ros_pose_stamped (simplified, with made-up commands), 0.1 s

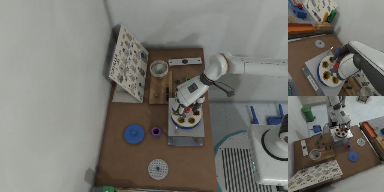R 518 -83 213, 1 0 -100, 90 44 1, 39, tips 23 37 176, 34 97 178, 9 97 178, -14 57 94, -30 55 85. Base. Camera 596 445 1173, 13 -53 -84, -99 -8 -10
pose: {position: {x: 0.5179, y: -0.0829, z: 0.2128}, orientation: {x: 0.531, y: 0.847, z: 0.004, w: 0.004}}
gripper: {position: 0.0392}
thumb: {thumb_x: 0.0229, thumb_y: 0.0368, thumb_z: 0.1763}
index: {index_x: 0.0336, index_y: 0.0973, index_z: 0.1779}
middle: {middle_x: 0.0088, middle_y: 0.0973, middle_z: 0.1777}
ring: {ring_x: -0.0141, ring_y: 0.0572, ring_z: 0.0936}
little: {little_x: -0.0302, little_y: 0.0555, little_z: 0.0845}
base: {forward: 0.0000, left: 0.0000, turn_left: 0.000}

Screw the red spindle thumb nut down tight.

pose: {position: {x: 0.5246, y: -0.1001, z: 0.2121}, orientation: {x: 0.531, y: 0.847, z: 0.003, w: 0.000}}
gripper: {position: 0.0401}
thumb: {thumb_x: 0.0216, thumb_y: 0.0364, thumb_z: 0.1764}
index: {index_x: 0.0337, index_y: 0.0968, index_z: 0.1774}
middle: {middle_x: 0.0091, middle_y: 0.0966, middle_z: 0.1779}
ring: {ring_x: -0.0143, ring_y: 0.0577, ring_z: 0.0931}
little: {little_x: -0.0304, little_y: 0.0556, little_z: 0.0837}
base: {forward: -0.0001, left: -0.0001, turn_left: 0.000}
